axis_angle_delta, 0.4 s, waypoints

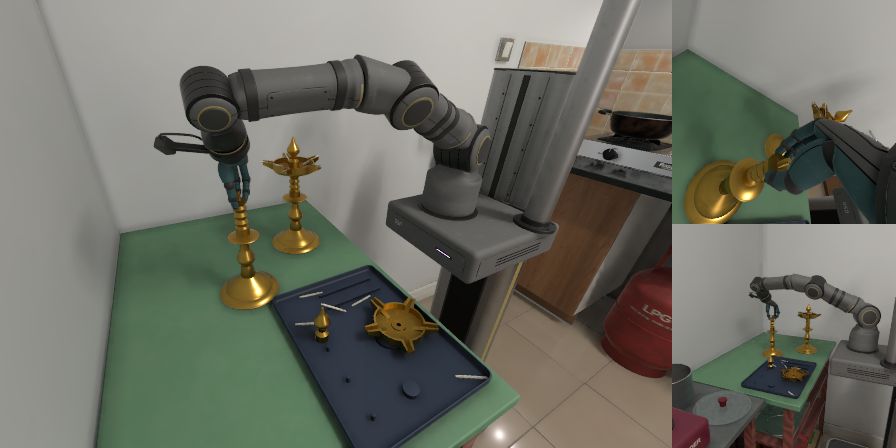R 566 -70 224, 1 0 -100, -46 -89 0, 22, tips 13 22 105, 17 56 105, 3 57 106. Base. Camera 664 483 467, -44 -76 -48, -88 48 4

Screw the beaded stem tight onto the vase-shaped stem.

position: -0.1 0.0 0.0; rotation: 0.02 0.10 -0.99 5.3; gripper: 0.7; thumb: 0.0 1.0 -0.2; index: 0.0 -0.6 -0.1; middle: 0.0 -0.3 -0.1
base: 0.0 0.0 0.0
